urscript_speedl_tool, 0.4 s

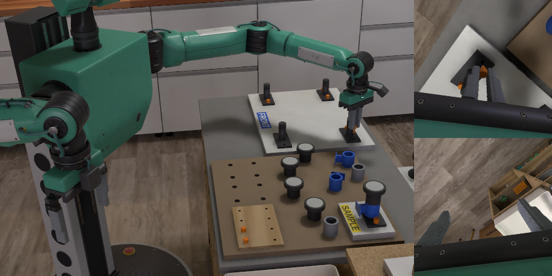R -261 611 830, 0 100 0, 46 0 89, 110. L 438 861 1612, 0 100 -1, -83 0 -56, 13. Base. Camera 942, -3 48 88, 100 5 0

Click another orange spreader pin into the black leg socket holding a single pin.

speedl(in_tool([0.000, 0.000, 0.000, 0.00, 0.00, 0.00]), a=5) # right
rq_move(0) # right
speedl(in_tool([-0.004, -0.001, 0.053, 0.00, 0.00, 0.00]), a=5) # left
rq_move(254) # left
set_base([0.000, 0.000, 0.000])
